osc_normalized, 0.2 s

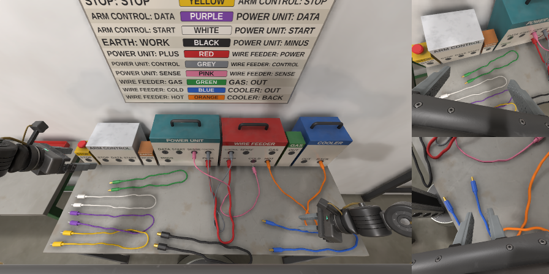R 291 -360 101, 17 47 -87, 94 -34 0, 26. L 440 415 315, 50 -28 -82, -48 -88 0, 110. Base. Head 0 51. Camera 126 0 820, 62 0 -78, 0 -100 0

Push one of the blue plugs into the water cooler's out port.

[-0.174, 0.154, -0.045, -0.002, -0.004, 0.216, 0.52, 0.000, 0.000, 0.000, 0.000, 0.000, 0.000, -1.00, 0.000, 0.000, 0.000, 0.000, 0.000]
